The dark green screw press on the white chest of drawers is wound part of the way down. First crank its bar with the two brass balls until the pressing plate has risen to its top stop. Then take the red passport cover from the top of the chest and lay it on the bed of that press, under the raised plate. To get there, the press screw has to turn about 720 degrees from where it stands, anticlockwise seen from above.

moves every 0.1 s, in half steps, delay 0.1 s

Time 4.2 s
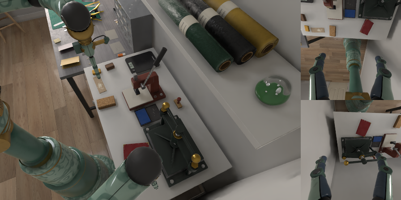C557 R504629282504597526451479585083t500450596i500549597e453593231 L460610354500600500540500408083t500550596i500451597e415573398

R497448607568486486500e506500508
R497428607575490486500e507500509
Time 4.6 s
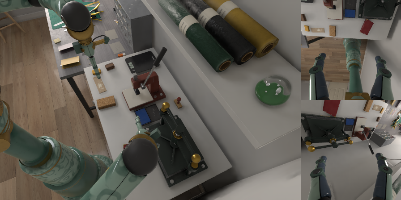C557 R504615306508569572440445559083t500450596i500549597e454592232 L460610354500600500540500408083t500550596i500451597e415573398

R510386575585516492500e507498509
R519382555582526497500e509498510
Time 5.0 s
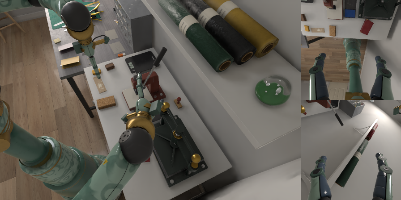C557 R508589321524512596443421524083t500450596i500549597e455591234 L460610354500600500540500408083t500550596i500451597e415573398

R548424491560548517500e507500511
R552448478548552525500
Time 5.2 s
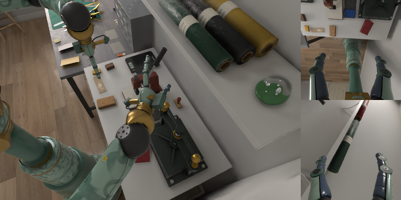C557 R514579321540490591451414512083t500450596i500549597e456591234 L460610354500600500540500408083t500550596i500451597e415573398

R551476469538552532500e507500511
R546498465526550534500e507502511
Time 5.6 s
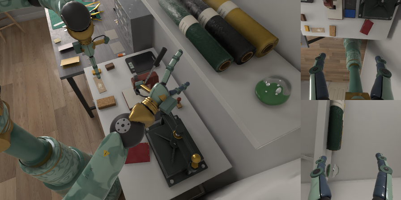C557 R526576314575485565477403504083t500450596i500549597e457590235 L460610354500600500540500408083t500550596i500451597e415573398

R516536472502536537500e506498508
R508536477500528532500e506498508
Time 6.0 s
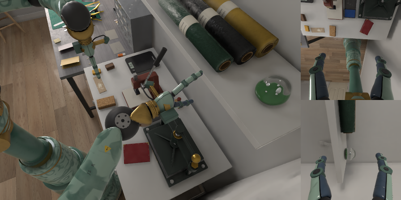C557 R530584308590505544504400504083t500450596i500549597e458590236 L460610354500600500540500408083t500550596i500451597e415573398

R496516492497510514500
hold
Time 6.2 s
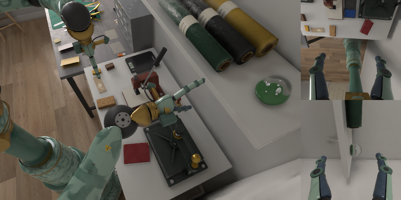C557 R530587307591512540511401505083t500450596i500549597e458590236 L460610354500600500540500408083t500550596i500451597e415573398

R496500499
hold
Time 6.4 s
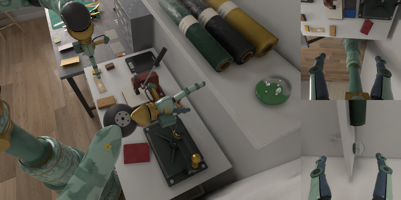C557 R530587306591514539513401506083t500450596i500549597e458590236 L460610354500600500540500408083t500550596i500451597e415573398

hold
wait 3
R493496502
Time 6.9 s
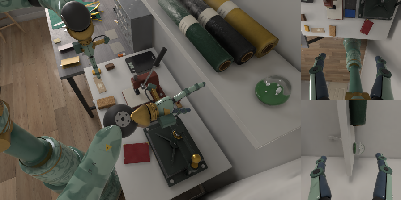C557 R530587306591514539513401505083t500450596i500549597e458590236 L460610354500600500540500408083t500550596i500451597e415573398

hold
hold
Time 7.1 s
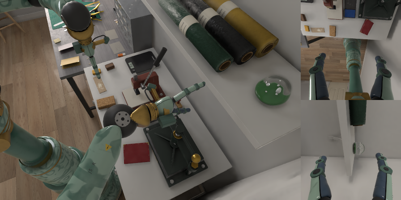C557 R530587306591514539513401505083t500450596i500549597e458590236 L460610354500600500540500408083t500550596i500451597e415573398

hold
R496500501 L497502501
R496506501e499518508 L497508501e501510498
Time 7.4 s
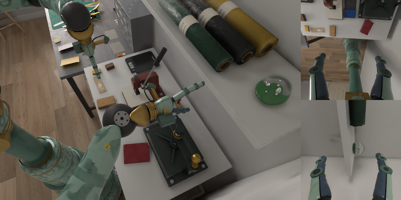C557 R530587306591514539513401505083t500450596i500549597e458590236 L460610354500600500540500408083t500550596i500451597e415573398

R496514501e497534509 L496514501e501518498
R496522501e499542510 L496522501e503526499
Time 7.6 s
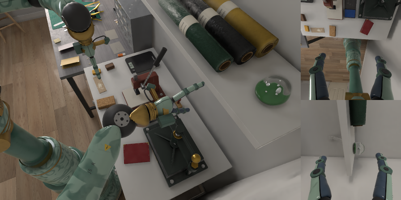C557 R530588306591514539513401505083t500450596i500549597e457593237 L460612354500600500540500408083t500550596i500451597e415575398

R496530501e499548510 L497530501e503534499
R497536501e499554510 L497538501e501542498
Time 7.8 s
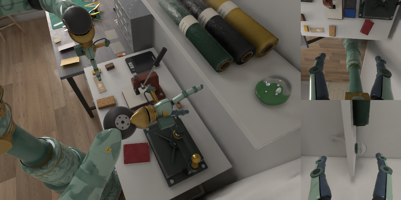C557 R530592306591514539513401505083t500450596i500549597e457599237 L460615354500600500540500408083t500550596i500451597e415579398

R497542501e496558511 L496544499e501546498
R496550501e494560511 L496550499e501548498
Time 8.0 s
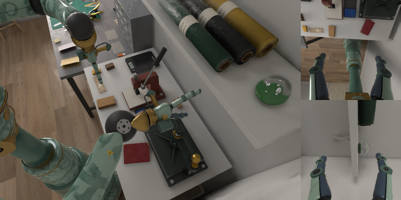C557 R530596307591514539513401505083t500450596i500549597e456605238 L460620354500600500540500408083t500550596i500451597e415584398

R496548499e495556509 L496548501e501546498
R496540499e499552510 L496542501e501544498
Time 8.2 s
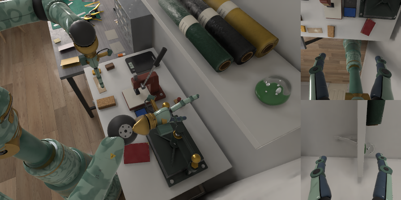C557 R530602306591514539513401505083t500450596i500549597e455611239 L460625354500600500540500408083t500550596i500451597e415590398

R496538501e499548508 L497538501e503542499
R497538501e499548508 L497538501e503540499
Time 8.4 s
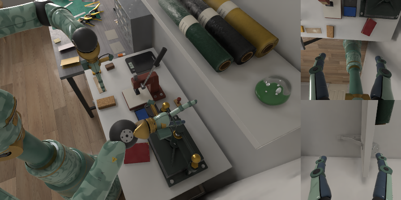C557 R530607306591514539513401505083t500450596i500549597e455617239 L460630354500600500540500408083t500550596i500451597e415594398

R497538501e499548508 L496540499e503542499
R496538501e500546506 L496538499e503542499
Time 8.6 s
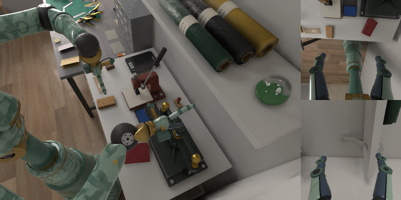C557 R530611306591514539513401505083t500450596i500549597e455622240 L460635354500600500540500408083t500550596i500451597e415599398

R496540501e500548506 L497538501e503542499
R496542499e499550508 L497540501e502542501
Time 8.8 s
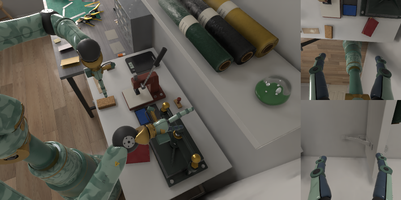C557 R530616306591514539513401506083t500450596i500549597e454627240 L460639354500600500540500408083t500550596i500451597e415604398

R498538499e499548508 L497540501e503542499
R497534501e501544509 L496536499e503540499
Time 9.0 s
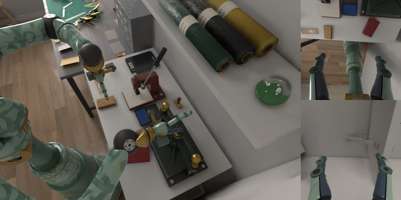C557 R530621306591514539513401505083t500450596i500549597e454633241 L460644354500600500540500408083t500550596i500451597e415608398

R496536501e502544507 L496536499e503540499
R496540501e500548506 L497540501e502542501
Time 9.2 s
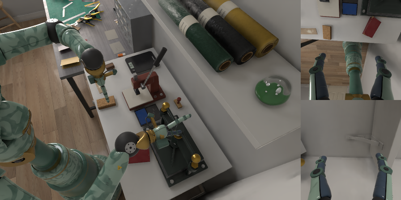C557 R530625306591514539513401505083t500450596i500549597e454638241 L460648354500600500540500408083t500550596i500451597e416613398

R496542501e499550508 L497542501e502544501
R497542501e499550508 L497542501e503544499
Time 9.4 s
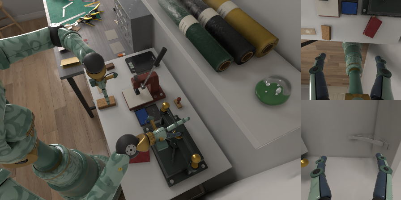C557 R530630306591514539513401505083t500450596i500549597e454643242 L460653354500600500540500408083t500550596i500451597e416618398

R498536499e502546507 L496538499e503542499
R496536499e502546507 L496538499e503542499
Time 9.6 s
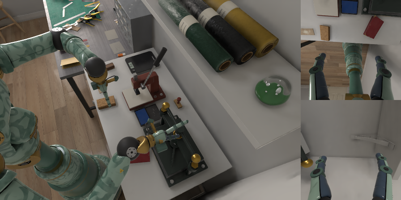C557 R530635307591514539513401505083t500450596i500549597e454649242 L460658354500600500540500408083t500550596i500451597e416622398

R496542501e499548508 L497542501e502544501
R497540501e499548508 L497542501e502544501
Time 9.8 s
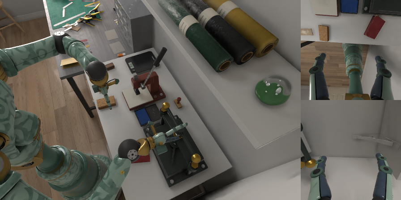C557 R530639306591514539513401506083t500450596i500549597e453654242 L460662354500600500540500408083t500550596i500451597e416627398

R497536501e501546509 L497538501e503542499
R496538501e499546508 L496538499e503540499
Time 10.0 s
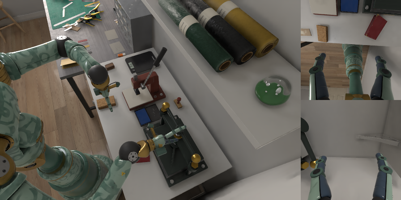C557 R530644307591514539513401505083t500450596i500549597e453659243 L460667354500600500540500408083t500550596i500451597e416632399

R496536499e500544506 L496536499e502538501
R498534499e502544507 L497534501e502540501
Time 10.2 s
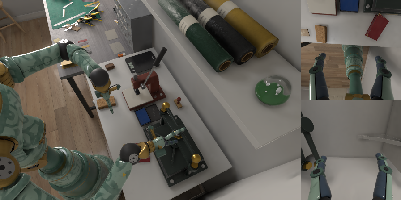C557 R530648307591514539513401505083t500450596i500549597e453664243 L460671354500600500540500408083t500550596i500451597e416636399

R498536499e501548509 L497536501e502542501
R496538501e501550511 L498538499e504542499
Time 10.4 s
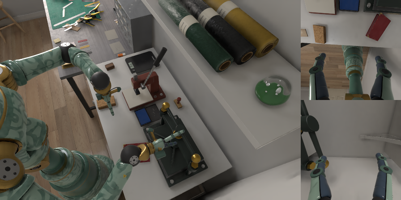C557 R530652306591514539513401505083t500450596i500549597e453669244 L460675354500600500540500408083t500550596i500451597e416641399

R496532501e503548510 L498534499e504540499
R498524499e505540510 L496526499e504536501
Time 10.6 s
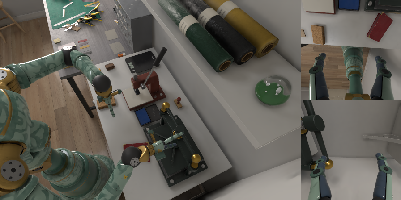C557 R530656307591514539513401505083t500450596i500549597e453675245 L460679354500600500540500408083t500550596i500451597e417645399

R498516499e502530511 L496516501e502524501
R496508501e499518510 L497508501e502512501
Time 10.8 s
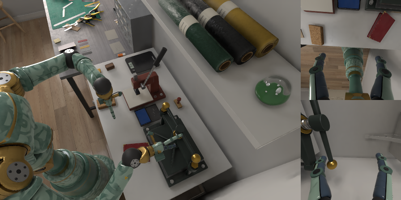C557 R530659306591514539513401505083t500450596i500549597e453678246 L460682354500600500540500408083t500550596i500451597e417648399

R496502501e499508508
Re500502506
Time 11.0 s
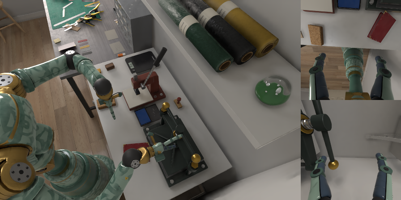C557 R530660307591514539513401505083t500450596i500549597e453679246 L460683354500600500540500408083t500550596i500451597e417649399

hold
hold
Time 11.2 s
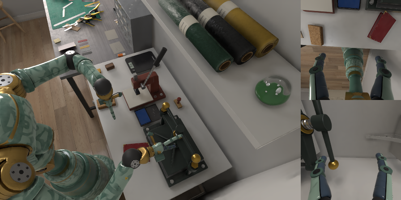C557 R530659306591514539513401505083t500450596i500549597e452679246 L460683354500600500540500408083t500550596i500451597e417649399

hold
Rt500499499i500501499
Rt500493497i500507497
Rt500485491i500516491
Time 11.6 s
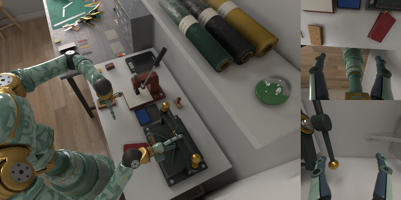C557 R530660307591514539513401505083t500450596i500549597e452680246 L460683354500600500540500408083t500550596i500451597e417649399

Rt500480486i500521486
Rt500483485i500518485
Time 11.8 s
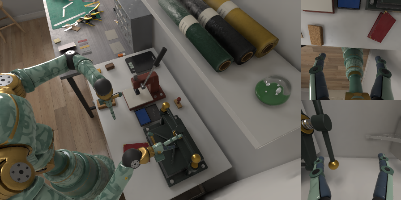C557 R530660307591514539513401505083t500441592i500559592e452680246 L460683354500600500540500408083t500550596i500451597e417649399

hold
Rt500495495
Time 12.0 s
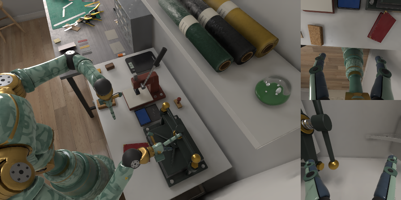C557 R530660307591514539513401505083t500430582i500569584e452680246 L460683354500600500540500408083t500550596i500451597e417649399

hold
Ri500503497
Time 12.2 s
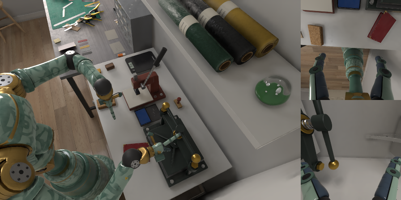C557 R530660307591514539513401505083t500427579i500570583e452680246 L460683354500600500540500408083t500550596i500451597e417649399

R509504505
R533514516
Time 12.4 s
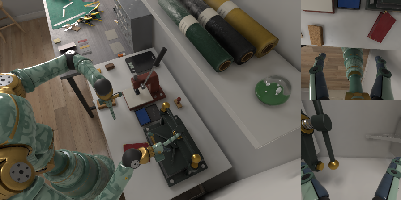C557 R531660307591514539513401505083t500427579i500572581e453680247 L460683354500600500540500408083t500550596i500451597e417649399

R553518525
R562514528
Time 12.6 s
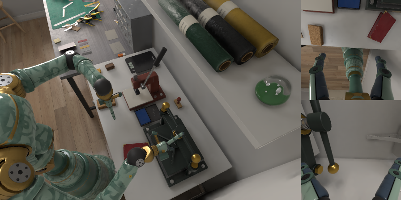C557 R537663310591514539513401505083t500427579i500573580e455679252 L460683354500600500540500408083t500550596i500451597e417649399

R564506531
R562500536
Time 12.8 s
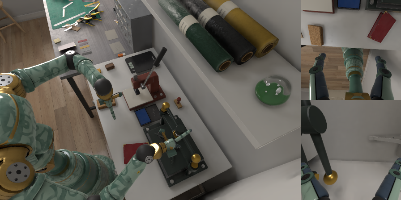C557 R545664313591514539513401505083t500427579i500573580e459677257 L460683354500600500540500408083t500550596i500451597e417649399

R554494546
R543488559
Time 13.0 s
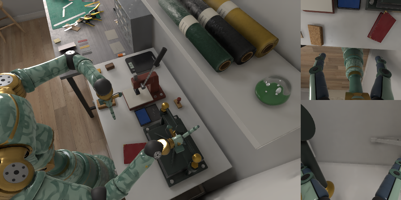C557 R551664317591515538513401506083t500426578i500573580e463674264 L460683354500600500540500408083t500550596i500451597e417649399

R527490575
R503490584t500501501 L497500503
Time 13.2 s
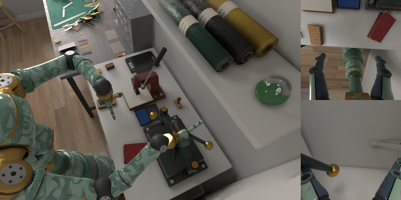C557 R555663324591515538513401507083t500426579i500573580e465671272 L461683354500600500540500408083t500550596i500451597e417649399

R477492583
R457494576
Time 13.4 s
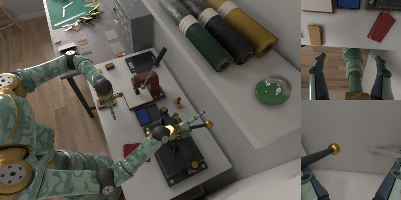C557 R554663333591514539512401507083t500429581i500573580e465671279 L461683354500600500540500408083t500550596i500451597e417649399

R440496562
R428500543t500497497
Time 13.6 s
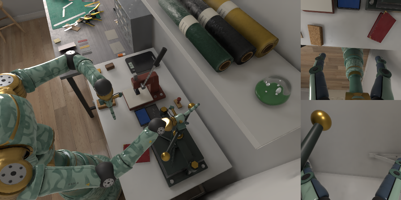C557 R548662340591513539512401507083t500431583i500573580e463673283 L460683354500600500540500408083t500550596i500451597e416649399

R421502519t500495495e469540498
R417502495t500493492e469542479
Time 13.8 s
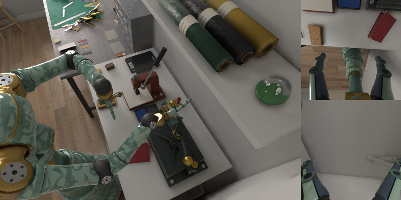C557 R541662343591513539512401507083t500432585i500573580e460677282 L460683355500600500540500408083t500550596i500451597e417649399

R423502471t500492491
R432502451t500491490
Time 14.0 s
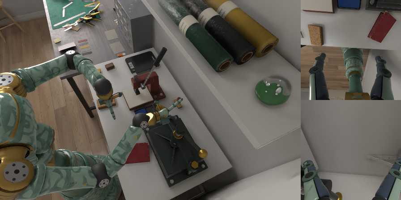C557 R533662340591513539512401506083t500431584i500573580e456682279 L460683354500600500540500408083t500550596i500451597e417649399

R448500435t500491490
R470500422t500491489
